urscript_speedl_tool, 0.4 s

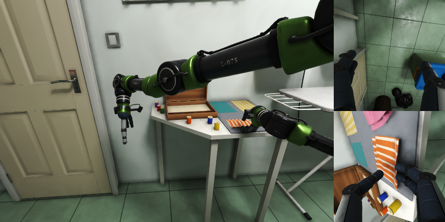R 385 381 716, -5 67 74, 1 74 -67, 23, tips 0 -21 145, 12 19 147, -12 19 146. L -205 382 662, 0 100 0, 7 0 -100, 126, tips 0 75 145, 12 -74 147, -12 -74 147. Base. Camera 1200, -1 39 92, 100 4 0

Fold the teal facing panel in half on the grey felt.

speedl(in_tool([0.002, -0.004, -0.060, -0.21, 0.01, 0.00]), a=5) # right
rq_move(195) # right
set_thumb([0.000, 0.000, 0.000]) # right
set_index([0.000, 0.000, 0.000]) # right
set_middle([0.000, 0.000, 0.000]) # right
speedl(in_tool([0.000, 0.000, 0.000, 0.00, 0.00, 0.00]), a=5) # left
rq_move(0) # left
set_thumb([0.000, 0.000, 0.000]) # left
set_index([0.000, 0.000, 0.000]) # left
set_middle([0.000, 0.000, 0.000]) # left
set_base([0.000, 0.000, 0.000])
